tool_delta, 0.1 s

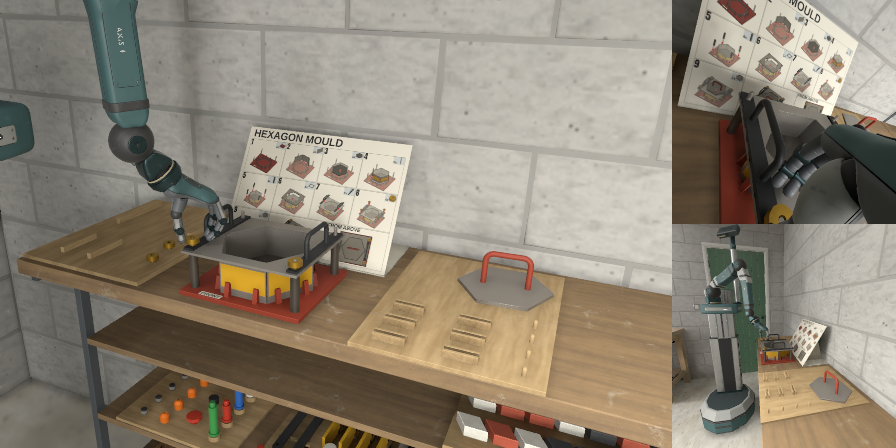R -264 432 1080, -6 99 11, 91 1 42, 37, tips 11 16 125, 21 68 126, 4 68 125. Base. Camera 553, 1 35 94, 100 -3 0

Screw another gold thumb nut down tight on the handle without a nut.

R505482501499501499487t510514499i500500500m500500500 B500500500
